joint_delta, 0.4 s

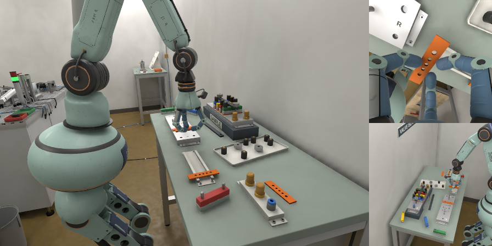R joints 18 12 135 7 25 65, 297 -104 84, 0 1 -100, 0 -100 -1, 24, tips 0 -23 133, 15 10 131, -15 10 131. Torso joints 267. Base. Camera 116 -816 390, 21 91 -35, 97 -24 -4

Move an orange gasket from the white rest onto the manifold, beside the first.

R329467508485520684485t500504498i499498499m501498499 B500500500
